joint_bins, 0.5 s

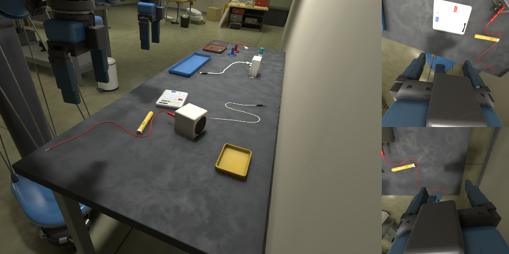R joints 20 23 91 0 -114 -20, 531 -376 215, 0 0 -100, 0 -100 0, 94. L joints -24 24 90 0 -114 24, 521 20 214, 0 0 -100, 0 -100 0, 94. Torso joints 845. Base. Camera 795 -737 406, -11 82 -56, 98 19 8

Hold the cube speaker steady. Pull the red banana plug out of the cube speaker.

128 126 132 128 126 128 255 128 126 132 128 127 128 255 128 169 104 112
